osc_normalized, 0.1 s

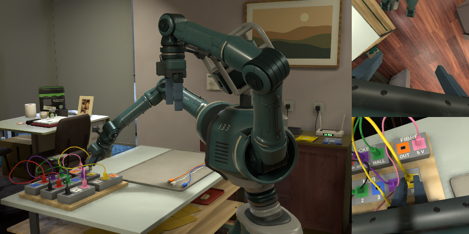R 531 -585 103, 42 -42 -81, -70 -72 1, 14. L 305 178 471, 0 0 -100, 0 100 0, 110. Base. Camera 533 1310 633, -20 -96 -17, -98 20 -1

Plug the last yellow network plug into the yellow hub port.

[0.000, 0.000, -0.031, 0.000, 0.000, 0.000, 1.00, 0.000, 0.000, 0.000, 0.000, 0.000, 0.000, -1.00, 0.000, 0.000, 0.000]
